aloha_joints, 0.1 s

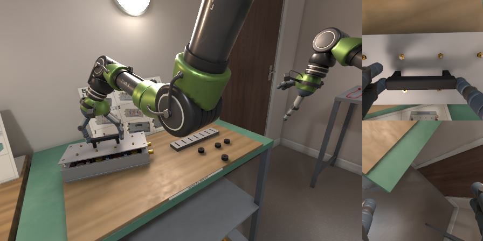R joints 5 -24 139 16 -108 25, 394 -221 186, 67 -7 -74, 63 -48 62, 126, tips 0 -75 146, 12 74 147, -12 74 147. L joints 22 18 87 -32 -83 -126, 552 469 127, -2 -2 -100, 21 98 -2, 93, tips 0 52 145, 12 -62 147, -12 -55 148. Torso joints 783. Base. Camera -70 411 404, 86 -34 -38, -39 -92 -6
[0.377, 0.316, 1.518, -0.561, -1.441, -2.202, 0.74, 0.000, 0.052, 0.145, 0.012, -0.062, 0.147, -0.012, -0.055, 0.148, 0.091, -0.427, 2.421, 0.281, -1.887, 0.435, 1.00, 0.000, -0.075, 0.146, 0.012, 0.074, 0.147, -0.012, 0.074, 0.147, 0.783, 0.000, 0.000, 0.000]

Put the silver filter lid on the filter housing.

[0.378, 0.314, 1.513, -0.560, -1.436, -2.199, 0.62, 0.000, 0.038, 0.144, 0.012, -0.062, 0.146, -0.012, -0.033, 0.148, 0.092, -0.428, 2.421, 0.281, -1.886, 0.434, 1.00, 0.000, -0.075, 0.146, 0.012, 0.074, 0.147, -0.012, 0.074, 0.147, 0.783, 0.000, 0.000, 0.000]
